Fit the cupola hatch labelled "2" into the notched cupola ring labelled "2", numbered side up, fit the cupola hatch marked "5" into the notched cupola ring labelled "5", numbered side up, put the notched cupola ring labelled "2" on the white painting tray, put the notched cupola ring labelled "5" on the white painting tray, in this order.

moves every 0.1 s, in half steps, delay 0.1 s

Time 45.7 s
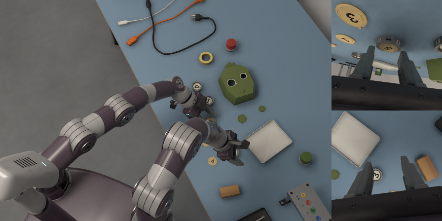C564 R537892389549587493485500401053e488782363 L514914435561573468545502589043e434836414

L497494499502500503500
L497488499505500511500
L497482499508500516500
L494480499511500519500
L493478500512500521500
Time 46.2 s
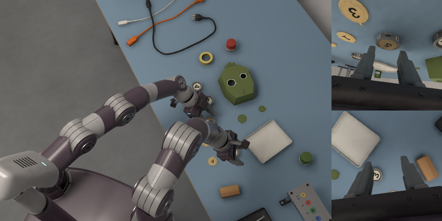C564 R537892389549587493485500401053e488782363 L514912435554579472544502590043e436831412

L493482500509500518500
L497488499506500513500
L497494499
hold
hold
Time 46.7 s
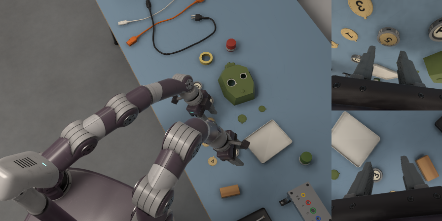C564 R537892389549587493485500401053e488782363 L513909436544587477544502590043e438829411

R482500505500500500507 L494478499
R464502514 L487460502
R443506523 L460450515
R425508531 L428450529
R410510538 L404458540
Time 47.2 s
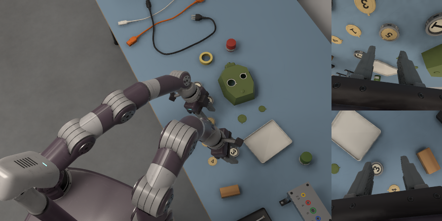C564 R528893393549587493485500401053e482783367 L508901438545586477544501590043e433816412

R401514542 L393472545
R399514543 L390478547
R399514543 L391480546
R399518543 L394482542
R404526540 L403484538
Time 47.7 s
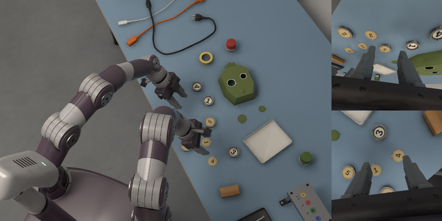C564 R502897405550586492485500401060e467787376 L479894451545586477544501590043e417804419

R421540533 L426488530
R442552524 L450492519
R468552514 L475496509
R491540504
R499522498 L499498498
